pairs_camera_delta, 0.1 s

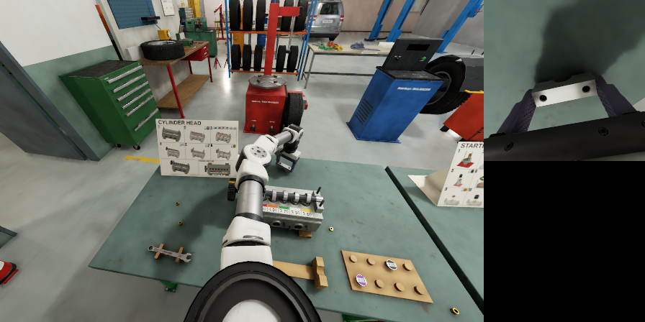R 240 28 904, -1 72 70, -75 -47 46, 80. Base. Camera 1477, 0 -72 -69

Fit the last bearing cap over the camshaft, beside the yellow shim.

position x=+1 y=-16 z=-26 rotation rx=+0.0 ry=+1.2 rz=+0.9 grip=-10 | base forward=+0 left=+0 turn_left=+0.0
